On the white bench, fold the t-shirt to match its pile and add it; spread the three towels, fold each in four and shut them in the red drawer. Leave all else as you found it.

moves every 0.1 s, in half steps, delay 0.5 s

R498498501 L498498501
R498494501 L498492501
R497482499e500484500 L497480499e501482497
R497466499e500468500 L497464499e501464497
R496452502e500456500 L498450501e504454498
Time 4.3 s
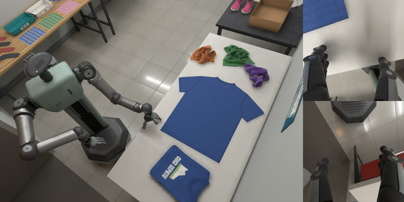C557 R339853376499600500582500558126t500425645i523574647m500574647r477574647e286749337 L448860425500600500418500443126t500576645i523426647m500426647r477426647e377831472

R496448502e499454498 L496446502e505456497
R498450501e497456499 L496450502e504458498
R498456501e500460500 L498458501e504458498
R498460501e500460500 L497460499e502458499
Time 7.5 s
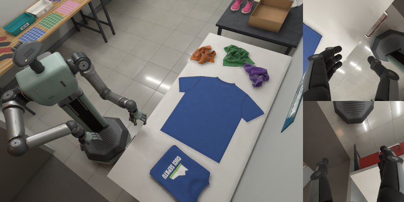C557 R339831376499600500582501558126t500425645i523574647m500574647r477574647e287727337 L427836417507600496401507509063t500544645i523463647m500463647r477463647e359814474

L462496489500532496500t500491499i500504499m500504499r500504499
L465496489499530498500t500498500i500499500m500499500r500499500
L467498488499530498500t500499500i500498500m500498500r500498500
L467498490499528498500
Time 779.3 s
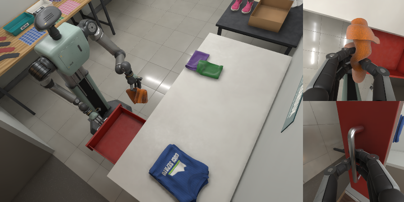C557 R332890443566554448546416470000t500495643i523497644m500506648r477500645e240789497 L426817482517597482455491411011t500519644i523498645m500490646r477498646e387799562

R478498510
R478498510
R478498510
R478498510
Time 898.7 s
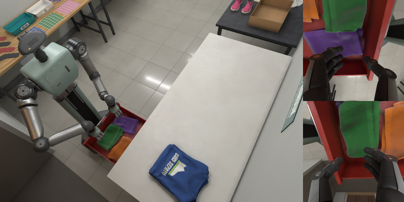C557 R336865406497599510578509438053t500464645i523534647m500535646r477534646e287769355 L369865454490599500419492557054t500537645i523466647m500465647r477465646e326820528

R497492495498498497500 L499496503499500498500t500497500i500503500m500504500r500503500
R494486487498494494500 L501494504497500495500t500495500i500505500m500505500r500505500
R493482483497492492500 L500492507495500493500m500505500
R494482480496492491500 L500488507494502495500t500495500i500505500m500505500r500505500
R492478478498492489500 L503488508494502495500t500495500i500505500m500505500r500505500
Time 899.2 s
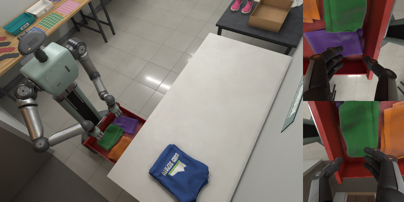C557 R336865406497599510578509438053t500464645i523534647m500535646r477534646e287769355 L369865454490599500419491557054t500537645i523466647m500465647r477466646e326820528

R492476474498490489500 L503488508493500493500t500495500i500505500m500505500r500505500
R491474472496490488500 L503488508493500493500t500495500i500505500m500505500r500505500
R489474474496490488500e460474484 L503486508493500493500t500495500i500505500m500505500r500505500
R489474474497488488500 L501486509493500493500t500495500i500505500m500505500r500505500
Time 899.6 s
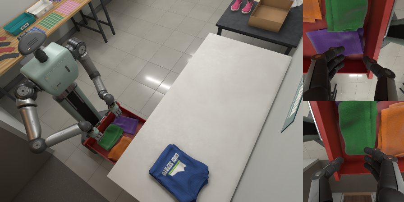C557 R335862402502600508582503442053t500464645i523534647m500535646r477534646e282766353 L369863455493600497419496558045t500533645i523471647m500470647r477470647e326820531

R492474471496488488500 L501486509492500491500t500495500i500505500m500505500r500505500
R491474472497490488500 L503486508493500490500t500495500i500505500m500505500r500505500
R490476475497490488500 L503488508494500492500t500495500i500505500m500505500r500505500
R491478477498490489500 L503490508494500495500t500495500i500505500m500505500r500505500
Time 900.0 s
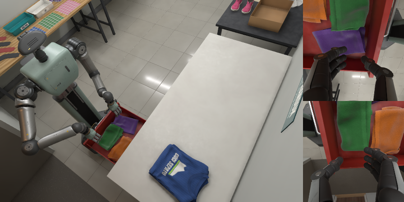C557 R333856395511599506586494449053t500464645i523534647m500535646r477534646e273761349 L370861456499600492419504558032t500527645i523477647m500477647r477477647e324820535

R492480478496492491500 L503490508494500495500t500495500i500505500m500505500r500505500
R493482483497494492500 L502492506494500495500t500495500i500505500m500505500r500505500
R495484486498494494500 L500494507495500496500t500495500i500505500m500505500r500505500
L501494504t500495500m500504500r500504500
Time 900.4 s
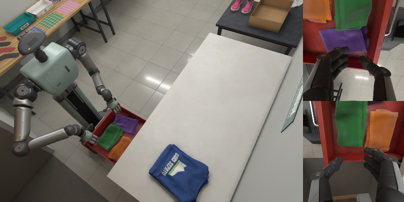C557 R331851389519598505589485457053t500464645i523534647m500535646r477534646e262757346 L371858457506599487419512558021t500521645i523483647m500482647r477482647e324819541

Lt500495500r500503500
Lt500498499m500502499
R498498501 Lt500494498i500504499m500504499r500504499
Lt500501500i500501500m500501500r500501500
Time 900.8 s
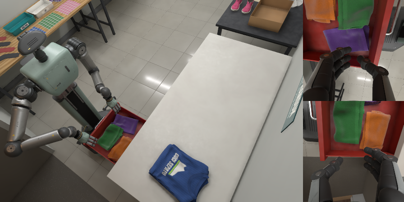C557 R330847385524597504590479462053t500464645i523534647m500535646r477534646e254754346 L372856458509598483420517557011t500516645i523488647m500488647r477488647e322819544

Lt500497499i500502499m500502499r500502499
Lt500501501i500499500m500499500r500499500 B497497500
Li500499500m500499500r500499500 B487490500
Lt500497499i500501500m500501500r500501500 B475480500
